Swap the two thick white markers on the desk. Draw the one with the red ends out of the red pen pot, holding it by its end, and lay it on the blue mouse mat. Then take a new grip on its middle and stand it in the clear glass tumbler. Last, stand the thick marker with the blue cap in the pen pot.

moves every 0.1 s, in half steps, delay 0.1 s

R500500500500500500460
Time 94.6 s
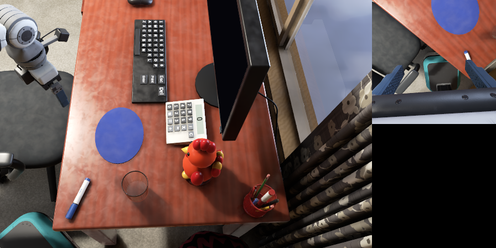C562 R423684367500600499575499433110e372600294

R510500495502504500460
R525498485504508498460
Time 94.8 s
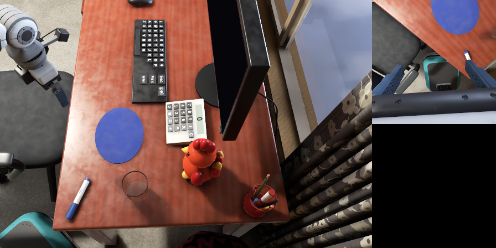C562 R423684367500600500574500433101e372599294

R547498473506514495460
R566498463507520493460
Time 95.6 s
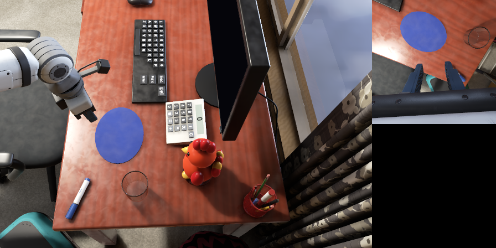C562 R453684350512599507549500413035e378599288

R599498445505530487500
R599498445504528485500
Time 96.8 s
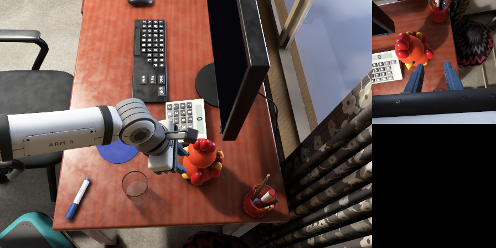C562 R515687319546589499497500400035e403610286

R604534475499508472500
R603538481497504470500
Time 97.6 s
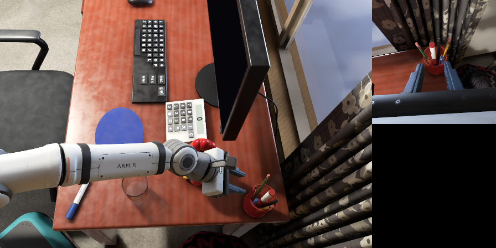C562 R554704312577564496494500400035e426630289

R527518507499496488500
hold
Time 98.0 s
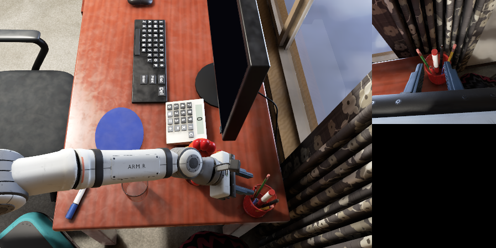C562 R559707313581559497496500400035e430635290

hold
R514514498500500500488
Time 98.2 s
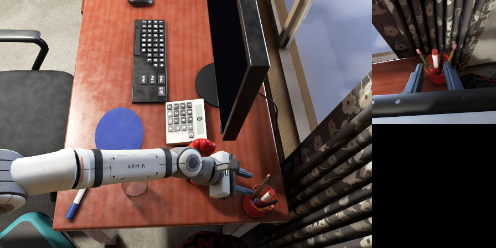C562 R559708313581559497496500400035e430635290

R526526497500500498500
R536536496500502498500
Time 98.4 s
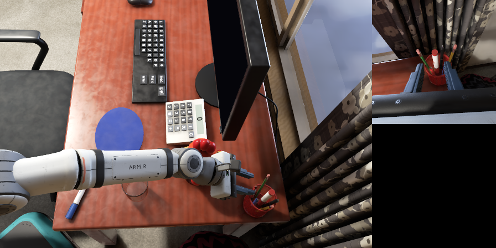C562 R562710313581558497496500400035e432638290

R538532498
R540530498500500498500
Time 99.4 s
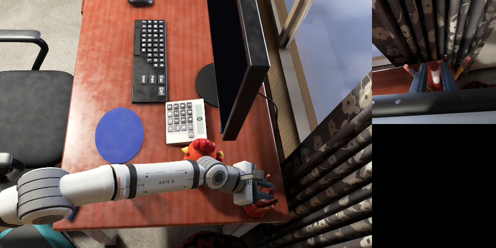C562 R578722312582558497496500400023e443660291

hold
hold
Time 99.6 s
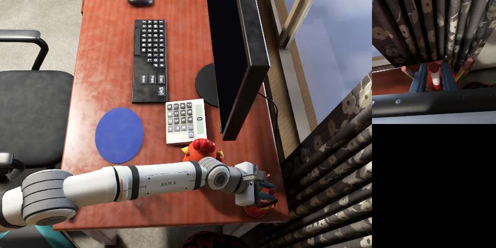C562 R579723312582558497496500400023e444663291

R498498500500500500483
hold
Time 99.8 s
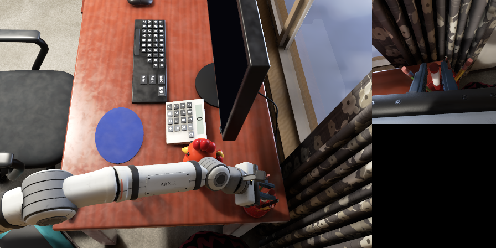C562 R579723312582557497496500400023e444663291

hold
hold
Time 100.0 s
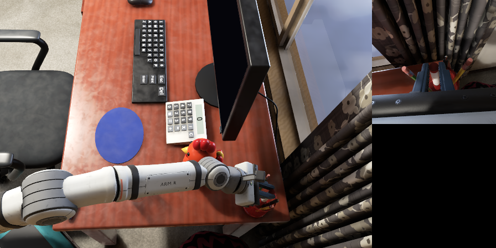C562 R578723312582558497496500400016e444662291

hold
hold
R500478500
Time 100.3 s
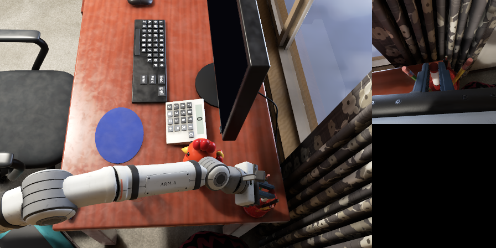C562 R578723312582558497496500400016e444662291

R502456500
R500430500
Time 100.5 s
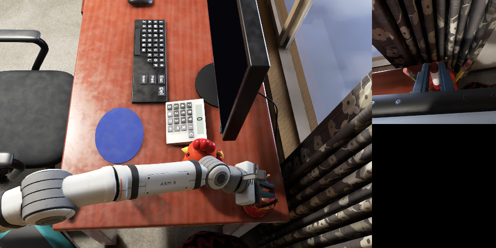C562 R579720312582557497496500400016e444662291

R498420498
R500408500
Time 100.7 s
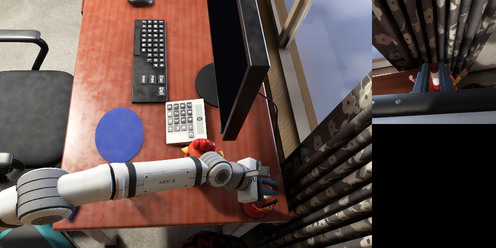C562 R579713312582558497496500400016e443659291

R500406498
R500406500
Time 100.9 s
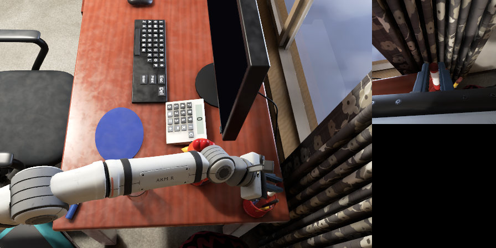C562 R579703312582558497496500400016e442656290

R494406501
R481408508501494506500
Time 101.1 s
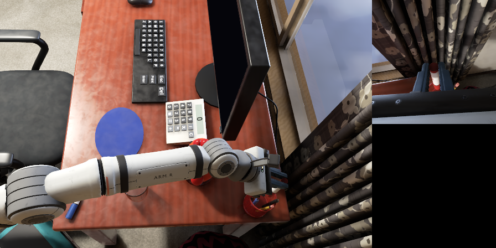C562 R578691312582558497496500400016e441652290

R463416514500488514500
R442436520500482522500
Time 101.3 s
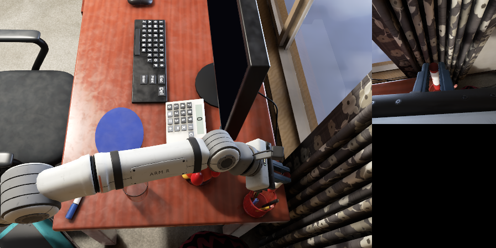C562 R575683314579561500500500400016e439648289

R426456526499480528500
R419468529498478532500
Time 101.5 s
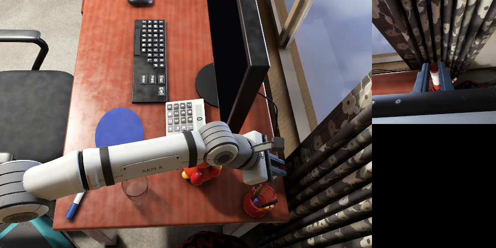C562 R570679315575566504505500400016e437645289

R417472531496476533500
R417478531496476533500
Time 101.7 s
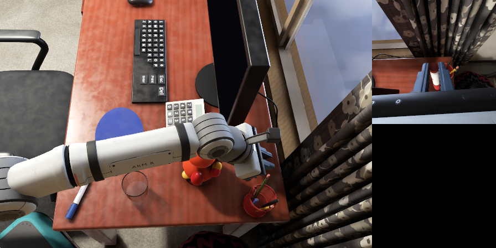C562 R559675319564576509515500401016e432637289

R415482531493476531500
R417490533493474531500
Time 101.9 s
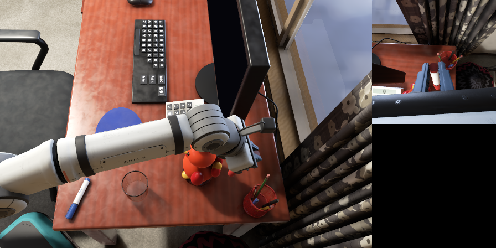C562 R553673322557581512521500402016e431636289

R419500535491474531500
R422512537489474529500
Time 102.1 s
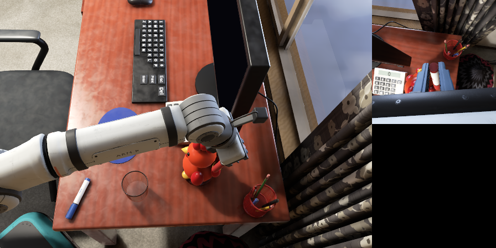C562 R544672325547587515530500405016e429633289

R422520541489474527500
R420528543489474527500
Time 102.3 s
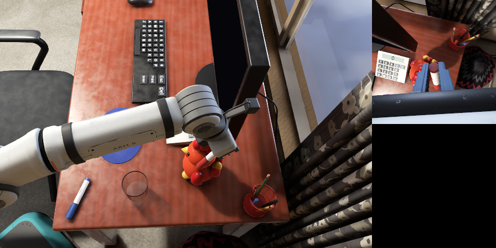C562 R534674330534593515541500409016e427631291

R422538545487472526500
R425552550484472524500
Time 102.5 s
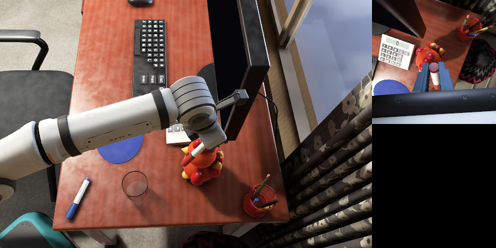C562 R526677335524596514550500413016e425631294

R427558552484472524500
R427562552484472522500
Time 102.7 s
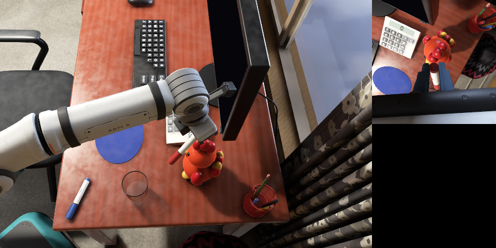C562 R518683340515598510558500419016e424631297

R429564552484470522500
R429564552482470520500
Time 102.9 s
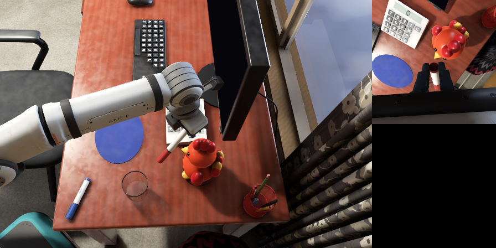C562 R511690346507600506567500426016e423632301

R429564552482470518500
R429564552480472516500
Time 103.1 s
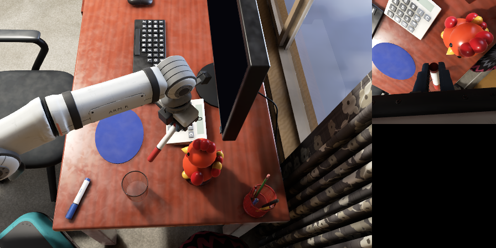C562 R506695350501600501572500431016e423634303

R429562550480472516500
R433564550480470516500
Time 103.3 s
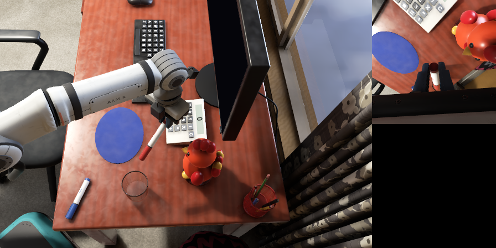C562 R497703356495600492581499441016e421637311

R433564550477470515500
R433562550477472513500
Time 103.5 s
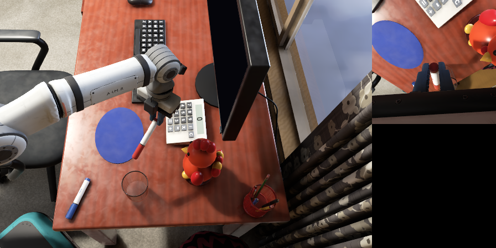C562 R490710361491598483587500450016e420640316

R433560552477472513500
R433560550477470511500
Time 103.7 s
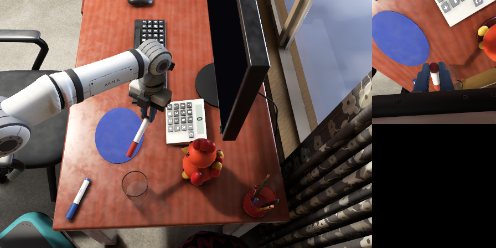C562 R484714365489597477590500457016e420642319

R435562549475470509500
R435562549475472507500
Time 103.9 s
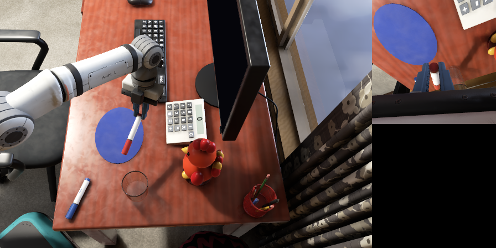C562 R476722372489593465595500470016e417650329

R437562549475472507500
R437560549477472507500
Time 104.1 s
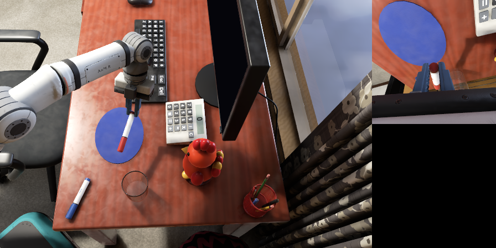C562 R471727376490590458597500477016e415653332

R441560547476472505500
R456564535482478502500
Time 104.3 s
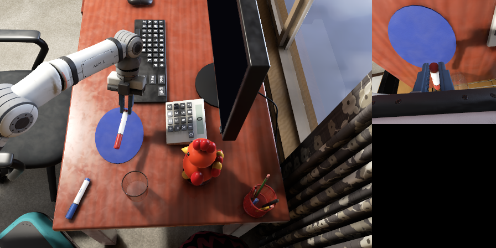C562 R463735382494585447599500489016e411663341

R472566523488486501500
R489562509
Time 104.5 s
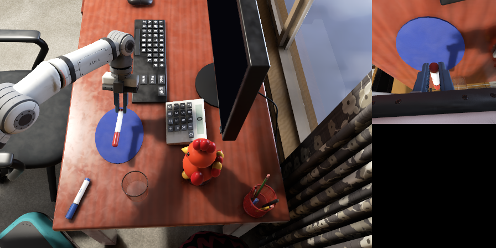C562 R460740384497582444600500494016e409667344

R496558502
R500542500
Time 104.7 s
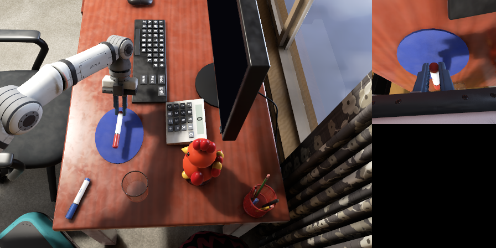C562 R459748385497582442600500496016e409674346

R500528500
R500518500
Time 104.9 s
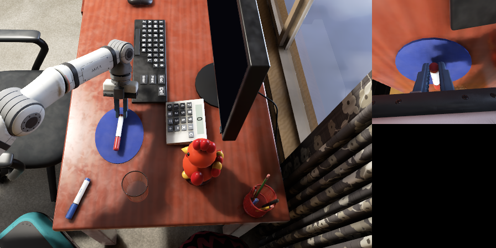C562 R459751385497582443600500496016e409676346

R500516500
hold
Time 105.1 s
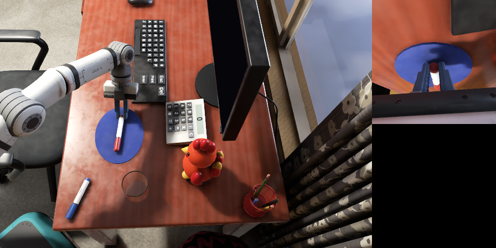C562 R459753385497582443600500496016e409677346

hold
hold
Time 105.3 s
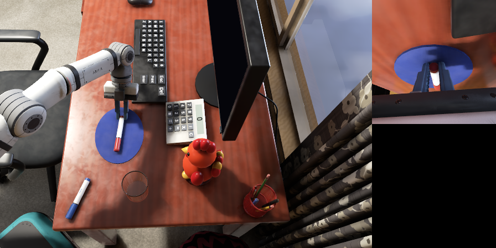C562 R459753385497582442600500495016e409677346

R500502498500500500521
hold
hold
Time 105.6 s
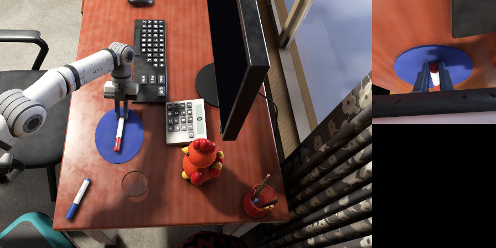C562 R459753385497582442600500496016e409677346

R500500500
hold
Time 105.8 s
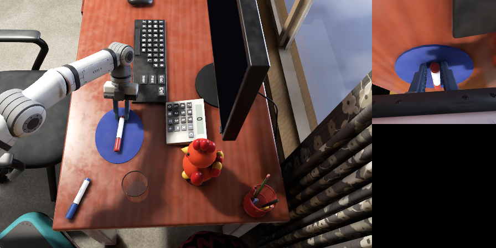C562 R459753385497582442600500496034e409677346

hold
R499494494
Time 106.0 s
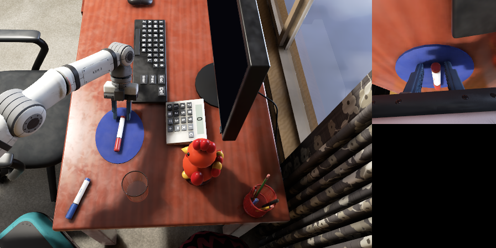C562 R459753385497582442600500495037e409677346

R498480486498500500500
R499472476492500499500
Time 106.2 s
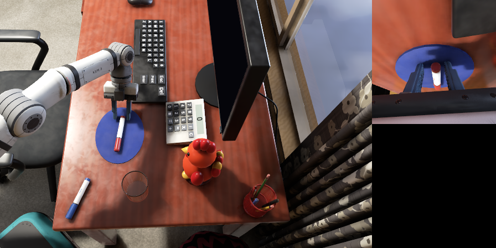C562 R459753384497582442600500496037e409674346

R498474466484500500500
R499486456474500501500
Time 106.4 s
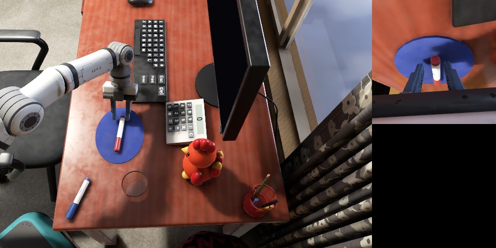C562 R459750381498580439600500496037e409672346

R499490452470500501500
R499494454470500501500
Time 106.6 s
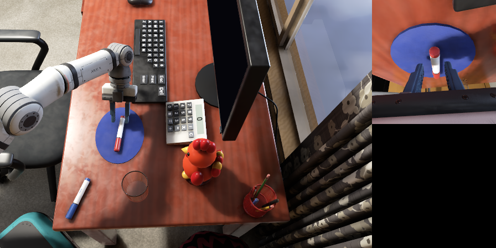C562 R459748377497573432600500496037e409674346

R498494460472500503500
R499496468478500502500
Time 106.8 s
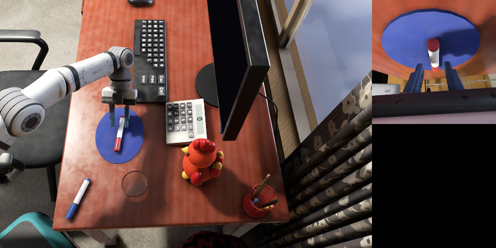C562 R459748373497568426600500496037e410675346

R499496476484500500500
R498498484490500499500
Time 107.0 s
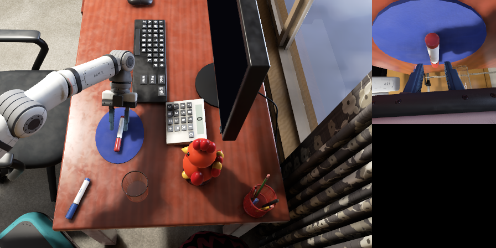C562 R459747370496561421600500496037e410677346

R499498494
R500500500498500500500
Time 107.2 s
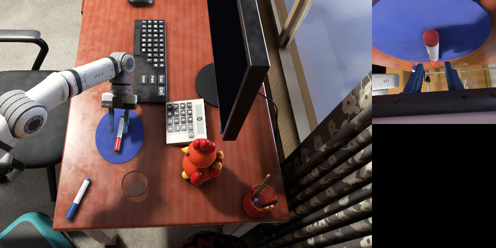C562 R459747368497558419600500496037e410677346

R500498500
hold
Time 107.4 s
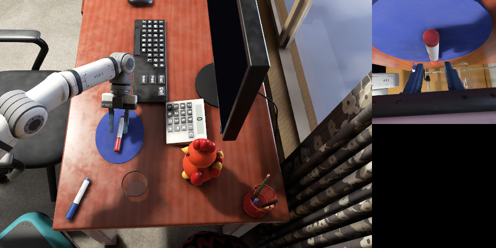C562 R459747368496557418600500496037e410678346

R500504498
R502514498
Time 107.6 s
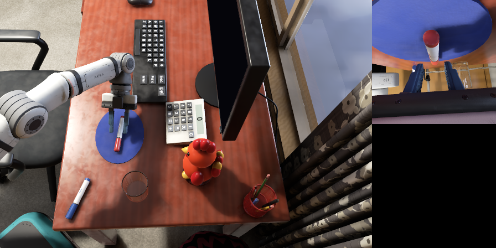C562 R459747368496557418600500496037e410678346

R502522500500502500500
R502524500
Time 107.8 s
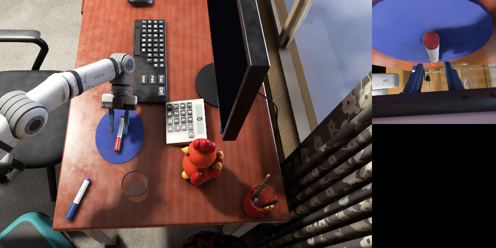C562 R459748368496557418600500496037e410679346

R502520498500502500500
hold
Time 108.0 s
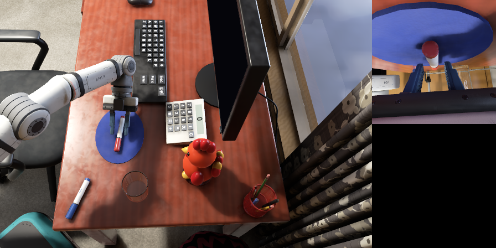C562 R459751368496557418600500495037e411681346

hold
hold
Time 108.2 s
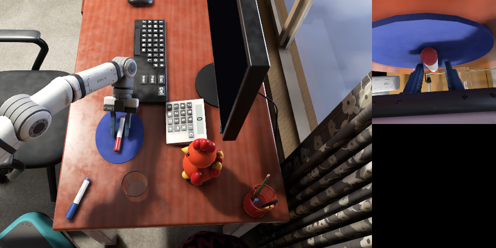C562 R459752367495557418600500494037e411682346

R500500500500500500470
hold
hold
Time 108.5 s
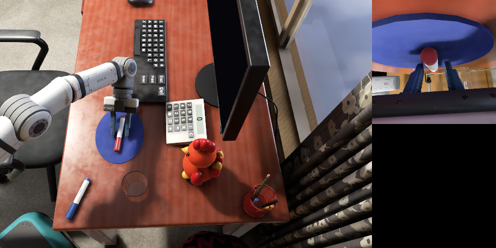C562 R459752367495557418600500494037e411683346

hold
hold
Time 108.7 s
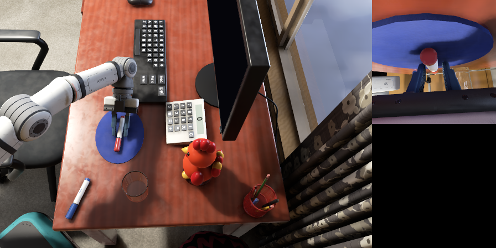C562 R459752367495557418600500494021e411683346

hold
hold
